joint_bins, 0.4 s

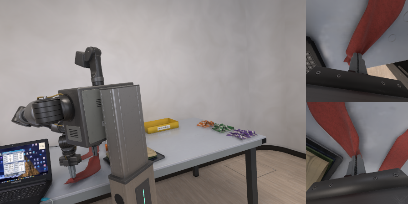R joints 87 20 -116 118 -67 -15 67, 402 -150 51, 1 0 -100, 88 47 1, 4. L joints 86 -1 -126 137 -67 -28 -18, 260 108 51, 0 0 -100, -88 -47 0, 2. Torso joints 761. Base. Camera -739 602 545, 59 -80 -12, -81 -58 -11

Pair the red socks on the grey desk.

152 135 137 139 114 152 133 13 158 126 152 140 128 157 142 12 128 128 128 128
